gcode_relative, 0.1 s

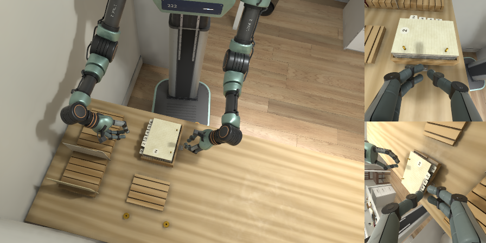R 535 -235 163, -8 63 -77, 35 -71 -61, 7, tips 0 -13 145, 12 12 146, -12 12 146. L 528 42 87, -10 -61 -79, -99 17 0, 6, tips 0 12 145, 12 -11 147, -12 -11 146. Base. Camera 972 -15 1245, -43 1 -90, -7 100 5

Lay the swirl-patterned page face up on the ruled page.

T1 G91 G1 X6.9 Y-13.7 Z4.3 A-2.7 B-1.8 C5.1 S7.8
T2 G91 G1 X-0.3 Y-0.1 Z0.2
